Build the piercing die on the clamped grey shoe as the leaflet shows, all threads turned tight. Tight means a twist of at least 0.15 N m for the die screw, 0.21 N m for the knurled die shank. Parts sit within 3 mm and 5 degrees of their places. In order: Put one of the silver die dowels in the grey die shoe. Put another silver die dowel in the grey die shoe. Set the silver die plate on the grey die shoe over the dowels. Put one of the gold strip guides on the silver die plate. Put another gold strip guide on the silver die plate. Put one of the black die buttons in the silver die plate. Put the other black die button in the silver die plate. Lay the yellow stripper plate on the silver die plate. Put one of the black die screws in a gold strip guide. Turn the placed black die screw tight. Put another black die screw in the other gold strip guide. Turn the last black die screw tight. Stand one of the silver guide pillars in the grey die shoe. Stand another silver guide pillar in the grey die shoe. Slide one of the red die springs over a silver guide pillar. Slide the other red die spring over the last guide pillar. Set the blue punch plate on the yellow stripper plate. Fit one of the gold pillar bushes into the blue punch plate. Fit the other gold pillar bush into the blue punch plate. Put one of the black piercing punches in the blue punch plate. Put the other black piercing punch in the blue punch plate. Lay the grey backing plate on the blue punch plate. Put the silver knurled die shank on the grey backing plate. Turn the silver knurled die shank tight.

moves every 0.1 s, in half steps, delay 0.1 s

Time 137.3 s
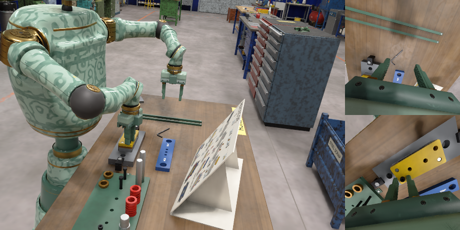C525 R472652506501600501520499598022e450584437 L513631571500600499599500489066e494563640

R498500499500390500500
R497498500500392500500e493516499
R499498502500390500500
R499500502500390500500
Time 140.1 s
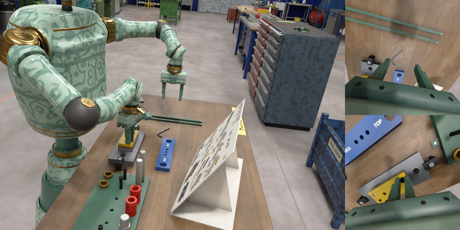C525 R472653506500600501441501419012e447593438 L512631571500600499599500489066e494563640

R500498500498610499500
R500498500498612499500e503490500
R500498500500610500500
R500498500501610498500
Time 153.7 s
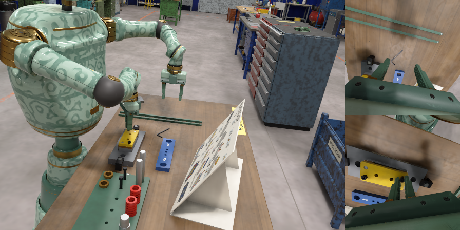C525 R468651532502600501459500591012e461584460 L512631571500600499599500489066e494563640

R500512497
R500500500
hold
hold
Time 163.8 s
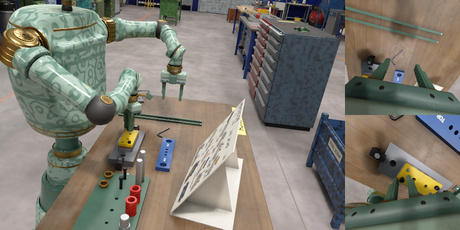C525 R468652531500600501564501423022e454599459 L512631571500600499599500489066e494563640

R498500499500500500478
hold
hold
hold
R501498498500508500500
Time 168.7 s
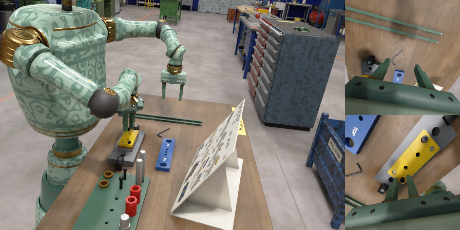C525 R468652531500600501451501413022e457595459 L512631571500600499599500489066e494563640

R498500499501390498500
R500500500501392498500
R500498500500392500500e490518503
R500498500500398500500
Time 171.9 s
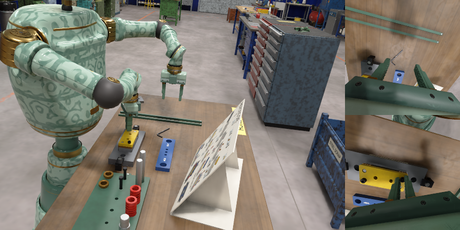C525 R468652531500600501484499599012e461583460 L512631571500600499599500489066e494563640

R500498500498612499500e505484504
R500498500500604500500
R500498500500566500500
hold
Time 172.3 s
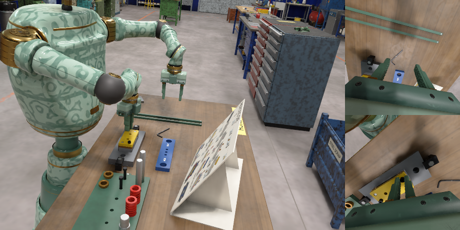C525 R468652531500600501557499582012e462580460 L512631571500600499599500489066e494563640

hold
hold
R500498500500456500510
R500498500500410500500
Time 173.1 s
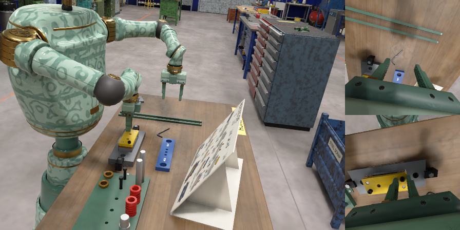C525 R468652531500600501482499598022e461584460 L512631571500600499599500489066e494563640

R500498500500390500500
R500500500500390500500e493520499
R500500500500392500500
R498500499500392500500
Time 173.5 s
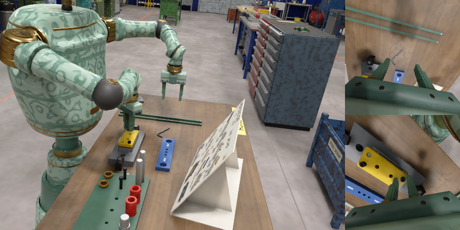C525 R468652531500600501416500554022e459588459 L512631571500600499599500489066e494563640

R498500499500390500500
R500500500500390500500
R499500502500390500500e493522499
R497500500500390500500
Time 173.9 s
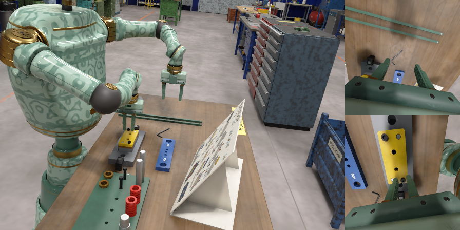C525 R468652531500600501403501476022e458591459 L512631571500600499599500489066e494563640

R498500499500392500500
R500498500501392498500
R499500502501390498500
R500500500500390500500e490518500
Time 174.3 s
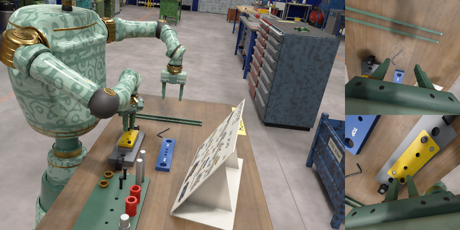C525 R468652531501600501450502413022e457594459 L512630571500600499599500489066e494563640

R498500499500390500500
R498500499500390500500
R499500502500392500500
R500498500500398500500e492516504
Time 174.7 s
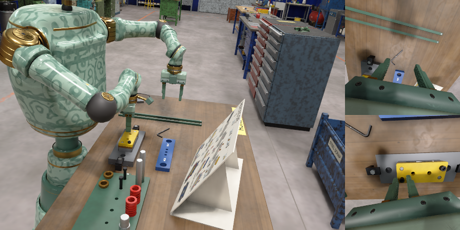C525 R468652531500600501529501404022e455597459 L512631571500600499599500489066e494563640

R498500499500436500500
R498500499500476500500
hold
R500500500500500500478
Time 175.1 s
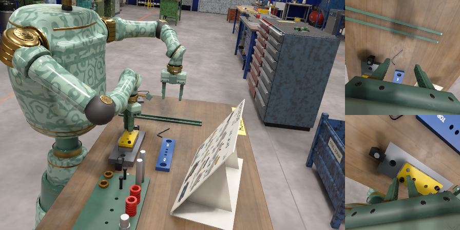C525 R468652531500600501563501423022e454599459 L512631571500600499599500489066e494563640

hold
R501500498
hold
R501500498500508500500
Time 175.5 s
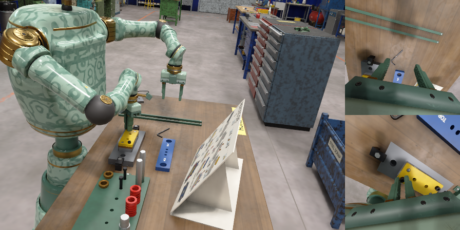C525 R468652531500600501564501423012e454599459 L512631571500600499599500489066e494563640

R501500498500546500500
R501500498500586500500
R501500498498606499500e507488498
R501500498498612499500
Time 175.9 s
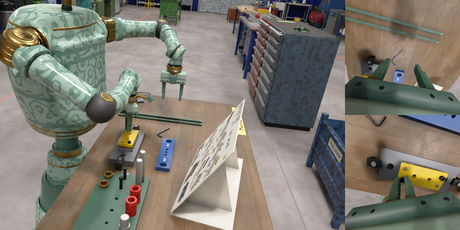C525 R467652532500600502517502401012e455597459 L512631571500600499599500489066e494563640

R501500498498612499500
R501500498498612499500e507484501
R501498498498612499500
R502498497498610499500
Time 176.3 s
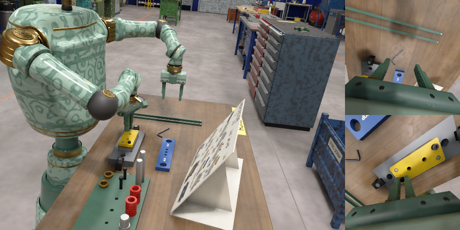C525 R467652532501600502439502420012e457594459 L512630571500600499599500489066e494563640

R502498497498612499500e507484501
R502498497498612499500
R502498497498612499500
R501498498500610500500e509484502
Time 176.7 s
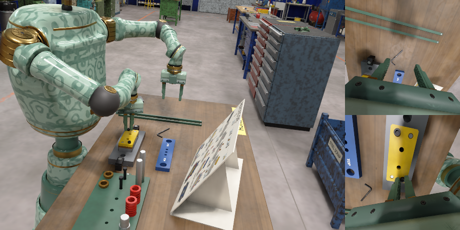C525 R468652532501600501401501490012e458590459 L512631571500600499599500489066e494563640

R501498498499610502500
R500498497499610502500
R500498497498610499500e506484502
R500498497498612499500
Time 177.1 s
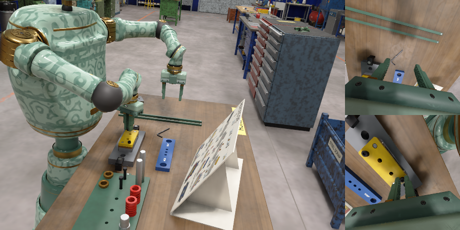C525 R468652532500600501424500565012e460587460 L513631571500600499599500489066e494563640

R500498497500612500500
R500498497500610500500e506484502
R500498497500610500500
R500498500500612500500
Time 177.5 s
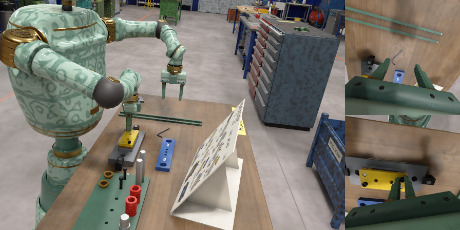C525 R468652531500600501495499600012e461584460 L512631571500600499599500489066e494563640

R500498500500610500500e505484504
R500498500500602500500
R500498500500564500500
R500498500500524500500
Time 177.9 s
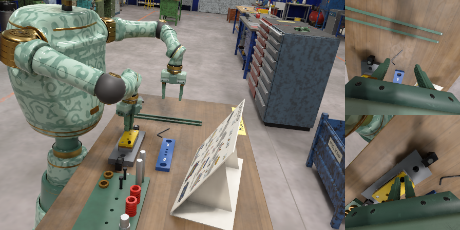C525 R468653531500600501557499582012e462581460 L512630571500600499599500489066e494563640

hold
hold
R500498500498454499510
R500498500498410499500
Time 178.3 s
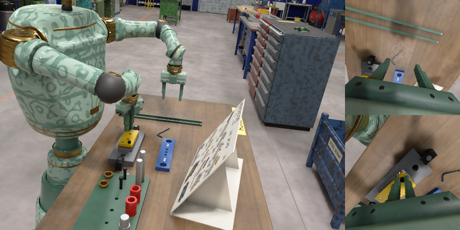C525 R468653531500600501550499586012e462581460 L512631571500600499599500489066e494563640

R500498500500392500500e494520498
R498500499499390502500
R498500499500390500500
R500500500500390500500
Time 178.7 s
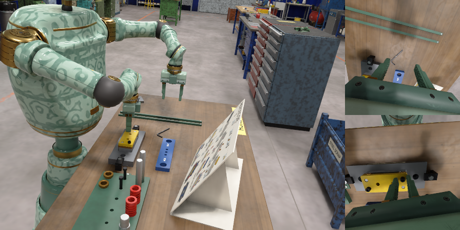C525 R468652531500600501472499596022e461584460 L512631571500600499599500489066e494563640

R500500500500390500500e492518497
R498500499500390500500
R498500499500390500500
R500500500500390500500e494518501
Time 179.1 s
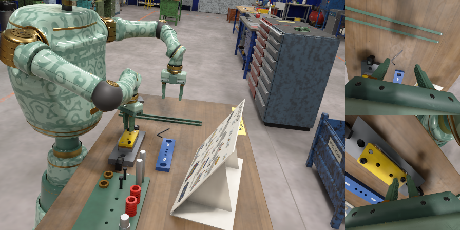C525 R468652531501600501411500546022e459588459 L512631571500600499599500489066e494563640

R500500500500392500500
R497500500500390500500
R497498500500390500500
R500500500500390500500e492518501
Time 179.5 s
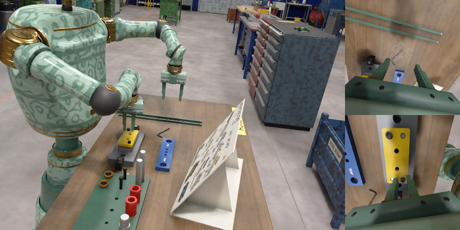C525 R468652531500600501406501467022e458591459 L512631571500600499599500489066e494563640

R500500500500390500500
R498500499500390500500
R498500499501390498500
R499500502501392498500e492520501
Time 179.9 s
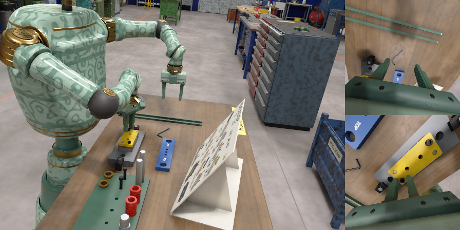C525 R468652531500600501460502408022e456594459 L512631571500600499599500489066e494563640

R500500500500392500500
R498500499500390500500
R498498499500390500500
R500498500500398500500
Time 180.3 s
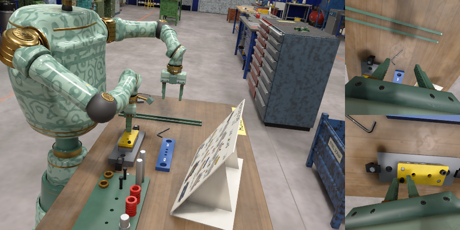C525 R468652531500600501529501404022e455597459 L512631571500600499599500489066e494563640

R499500502500436500500e493514502
hold
hold
R500498500500500500478
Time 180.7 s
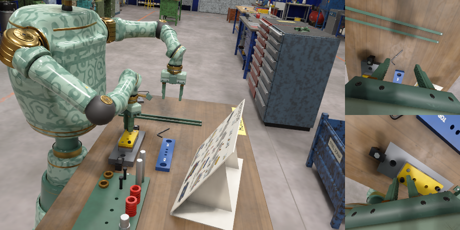C525 R468652531500600501563501422022e454599459 L512631571500600499599500489066e494563640

hold
hold
hold
R501500498500508500500
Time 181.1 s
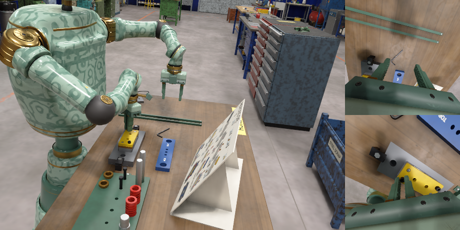C525 R468652531500600501563501423012e454599459 L512631571500600499599500489066e494563640

R501500498500546500500
R501500498500586500500
R501500498498606499500e505488497
R501500498498612499500
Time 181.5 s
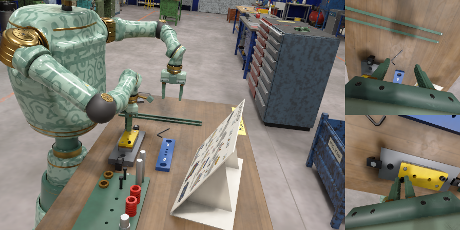C525 R468652532500600502527502404012e455597459 L512630571500600499599500489066e494563640

R501500498498612499500
R501500498498612499500e507484501
R501500498498610499500
R501500498498610499500
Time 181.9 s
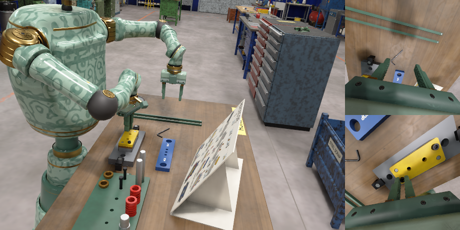C525 R468652532501600502440502420012e457594459 L512631571500600499599500489066e494563640

R501500498498612499500e507486501
R501498498498612499500
R501498498500610500500
R501498498500610500500e506486499
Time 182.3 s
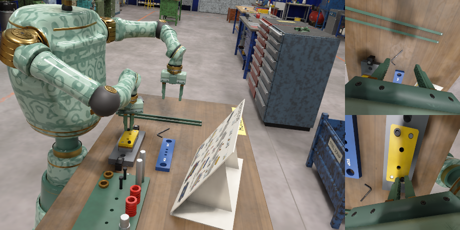C525 R468653532501600501401501489012e458590459 L512631571500600499599500489066e494563640

R501498498498610499500
R501498498497612500500
R500498497500612500500e506484502
R500498497500612500500
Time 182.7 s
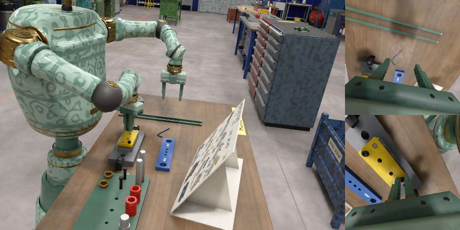C525 R468653532500600501424500565012e460587460 L512630571500600499599500489066e494563640

R500498497500610500500
R500498497500610500500e506484502
R501498498498612499500
R501498498498612499500e506486502
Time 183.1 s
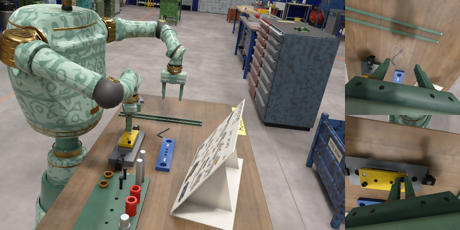C525 R468653531500600501495499600012e461584460 L512631571500600499599500489066e494563640

R500498500500612500500
R500498500500604500500
R500498500500566500500
hold
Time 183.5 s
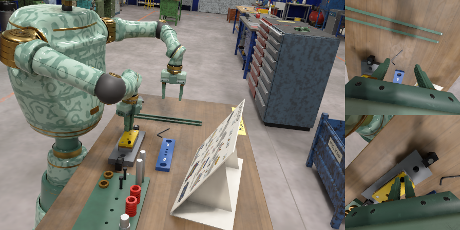C525 R468653531500600501560499580012e462581460 L512630571500600499599500489066e494563640

hold
hold
R500498500500454500510
R500498500500410500500e494516498
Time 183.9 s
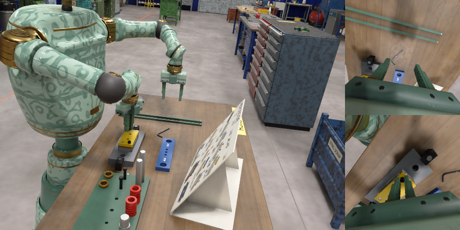C525 R468653531500600501550499587022e462581460 L512631571500600499599500489066e494563640

R498500499500392500500
R498500499500392500500
R498500499500390500500
R500500500500390500500e494518498
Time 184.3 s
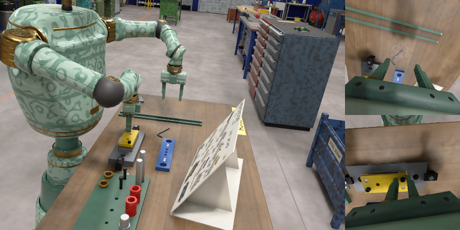C525 R468653531500600501473499596022e461584460 L512631571500600499599500489066e494563640

R500500500500390500500
R498500499500392500500
R498498499500390500500
R499500502500390500500e493520499
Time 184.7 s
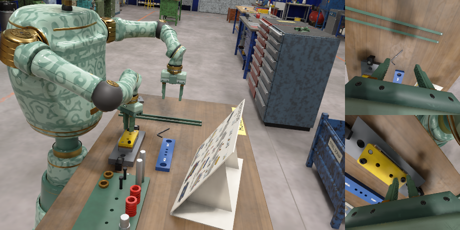C525 R468653531500600501411500546022e459588459 L512631571500600499599500489066e494563640

R499500502500390500500
R500500500500390500500
R498500499500392500500
R498500499500392500500
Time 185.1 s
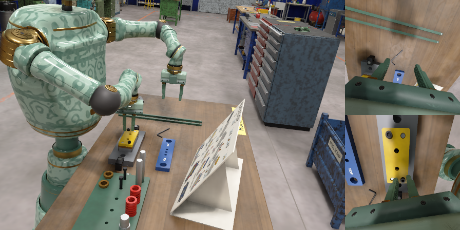C525 R468653531500600501406501467022e458591459 L512631571500600499599500489066e494563640

R499500502500390500500e491518498
R499500502501390498500
R500500500501390498500
R498500499500390500500
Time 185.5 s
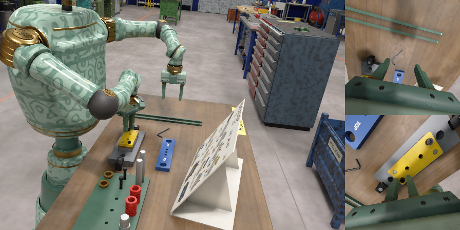C525 R468653531501600502459502409022e456595459 L512631571500600499599500489066e494563640

R500498500500392500500e492516501
R500498500500390500500
R498500499500390500500
R498500499500398500500
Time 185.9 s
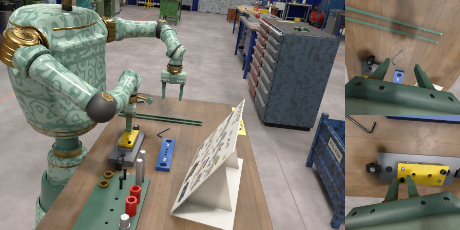C525 R468652531500600501538501408022e455597459 L512631571500600499599500489066e494563640

R500500500500436500500
R500500500500476500500
hold
R498500499500500500478
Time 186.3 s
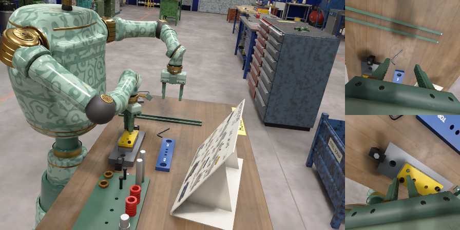C525 R468653531500600501563501423022e455598459 L512631571500600499599500489066e494563640

hold
hold
hold
R501500498500508500500
R501500498500546500500e501500498
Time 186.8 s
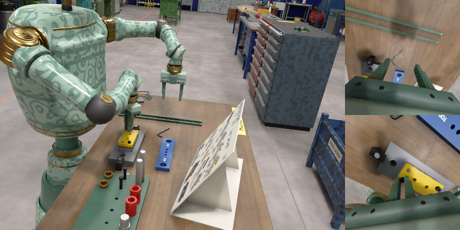C525 R468653532500600501563501422011e454598459 L512631571500600499599500489066e494563640

R501500498500588500500
R501500498498608499500
R501500498498610499500e506486499
R501500498498612499500
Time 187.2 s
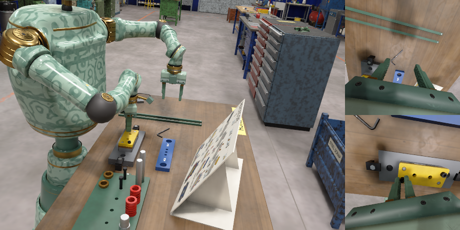C525 R467653532500600502506502400011e456596459 L512630571500600499599500489066e494563640

R501498498498612499500
R501498498498610499500e507486501
R501498498498610499500
R502498497498610499500
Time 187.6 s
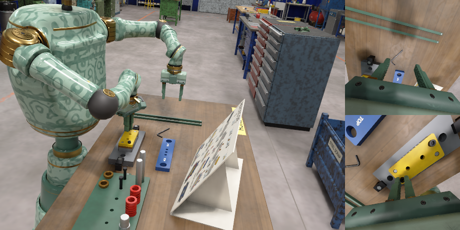C525 R468653532501600502439502421011e457594459 L512631571500600499599500489066e494563640

R501498498500612500500e507484501
R501498498500612500500
R501498498500612500500
R501498498498612499500e508484503
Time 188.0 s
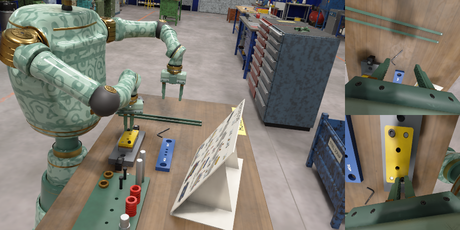C525 R468653531501600501400501500012e459590459 L512631571500600499599500489066e494563640

R500500500500468500500
hold
hold
hold
